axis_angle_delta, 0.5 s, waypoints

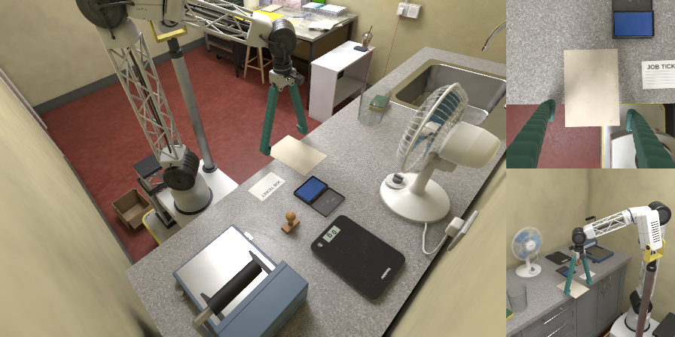R 396 345 38, 1 0 -100, -13 -99 0, 174. Camera 996 -294 781, -56 42 -72, 68 73 -9

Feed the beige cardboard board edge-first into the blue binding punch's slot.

position: -1.0 -0.1 -0.1; rotation: 0.00 0.10 1.00 7.3
